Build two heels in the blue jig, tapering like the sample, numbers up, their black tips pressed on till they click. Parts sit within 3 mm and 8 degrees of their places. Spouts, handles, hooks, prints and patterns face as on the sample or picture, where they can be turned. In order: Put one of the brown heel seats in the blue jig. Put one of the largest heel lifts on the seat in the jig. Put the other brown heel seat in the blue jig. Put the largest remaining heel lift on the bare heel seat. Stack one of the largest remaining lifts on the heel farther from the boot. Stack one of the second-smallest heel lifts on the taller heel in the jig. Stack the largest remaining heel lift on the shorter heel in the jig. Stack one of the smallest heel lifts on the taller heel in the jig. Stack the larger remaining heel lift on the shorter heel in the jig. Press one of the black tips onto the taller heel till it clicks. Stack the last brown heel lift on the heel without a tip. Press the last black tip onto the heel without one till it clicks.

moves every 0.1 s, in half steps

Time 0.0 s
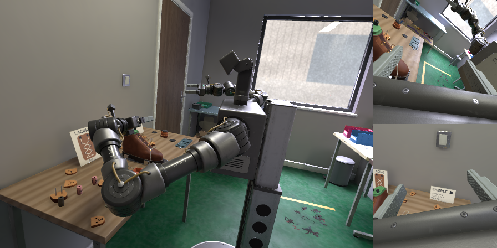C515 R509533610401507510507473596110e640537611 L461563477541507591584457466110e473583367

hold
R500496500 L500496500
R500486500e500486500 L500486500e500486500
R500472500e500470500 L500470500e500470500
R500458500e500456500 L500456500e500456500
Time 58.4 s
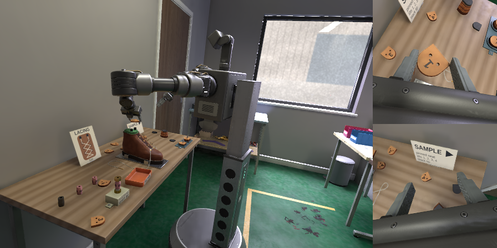C515 R456574645434574489484500599076e539501698 L436586564511572568599500483057e446520456

L585536559500540500500
L587538558500540500500
L589540554501542498500e464518577
L590540553501542498500e467518579
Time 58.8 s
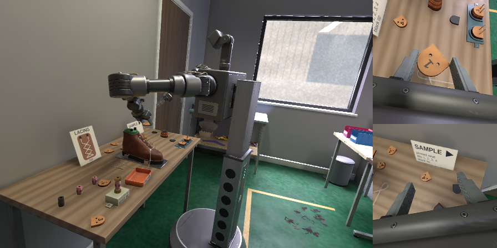C515 R456574645434574489484500599076e539501698 L453594575530572563590500457057e438524470

L591540548500540500500e470518582
L596542547500542500500
L597540546500542500500
L597542543500542500500
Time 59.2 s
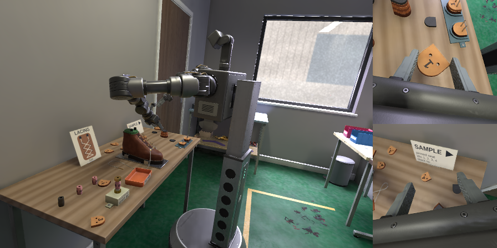C515 R456574645434574489484500599076e539501698 L469601583544572553577500436057e433528487

R500500500 L598542541500540500500
L596544540500540500500
L595542539500540500500
L594542536500540500500
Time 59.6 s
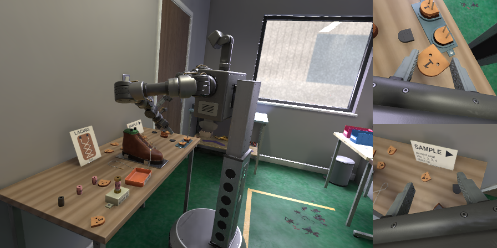C515 R456574645434574489484500599076e539501698 L490610592559572537553500416057e431535508

L591540534500538500500e513526611
L569530526500528500500
L546520518500520500500
L523510509
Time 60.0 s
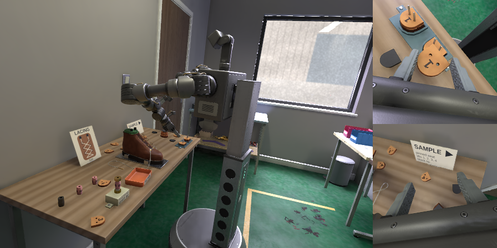C515 R456574645434574489484500599076e539501698 L503616597565572525537500407057e434540526

hold
hold
hold
hold
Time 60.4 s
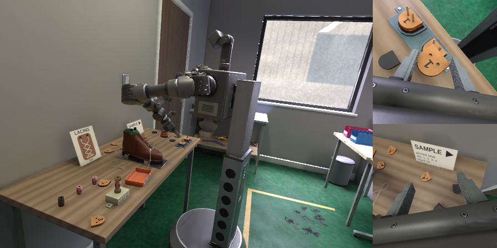C515 R456574645434574489484500599076e539501698 L503616597565572525537500407057e434540527

L517500504
L533500508
L550502513
L549506514
